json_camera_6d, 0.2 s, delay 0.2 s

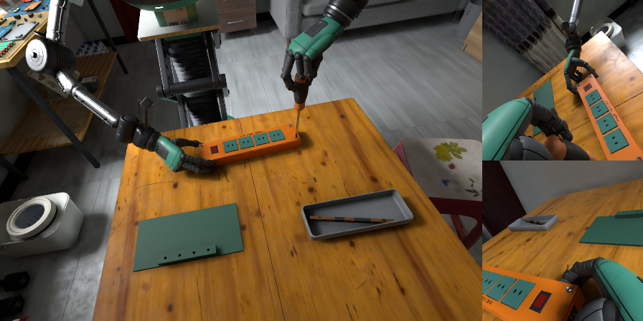R -105 -19 725, 81 4 58, 40 69 -61, 68, tips 15 7 125, 23 91 125, 6 90 125, -10 43 56, -22 42 51. L 141 -183 581, 9 70 71, 95 -28 15, 23, tips 17 -29 124, 24 -65 125, 6 -68 126, -10 -43 56, -21 -38 54. Base. Camera 1237, -10 -64 -77
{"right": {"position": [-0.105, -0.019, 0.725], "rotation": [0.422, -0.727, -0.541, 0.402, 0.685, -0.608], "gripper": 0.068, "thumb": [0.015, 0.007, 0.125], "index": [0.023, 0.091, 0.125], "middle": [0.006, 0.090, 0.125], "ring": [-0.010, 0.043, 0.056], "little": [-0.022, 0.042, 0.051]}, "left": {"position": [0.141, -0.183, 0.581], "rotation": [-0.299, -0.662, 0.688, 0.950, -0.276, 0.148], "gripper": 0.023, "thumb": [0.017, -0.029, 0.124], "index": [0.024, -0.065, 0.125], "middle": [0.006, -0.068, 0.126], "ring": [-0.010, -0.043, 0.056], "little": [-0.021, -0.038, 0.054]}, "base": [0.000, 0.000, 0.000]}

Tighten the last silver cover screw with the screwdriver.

{"right": {"position": [-0.105, -0.018, 0.725], "rotation": [0.422, -0.726, -0.542, 0.404, 0.686, -0.605], "gripper": 0.053, "thumb": [0.018, 0.036, 0.121], "index": [0.023, 0.076, 0.125], "middle": [0.007, 0.074, 0.123], "ring": [-0.010, 0.043, 0.056], "little": [-0.021, 0.042, 0.051]}, "left": {"position": [0.146, -0.179, 0.581], "rotation": [0.533, -0.643, 0.550, 0.846, 0.386, -0.369], "gripper": 0.008, "thumb": [0.017, -0.054, 0.115], "index": [0.022, -0.054, 0.121], "middle": [0.006, -0.052, 0.120], "ring": [-0.011, -0.043, 0.055], "little": [-0.020, -0.038, 0.054]}, "base": [0.000, 0.000, 0.000]}
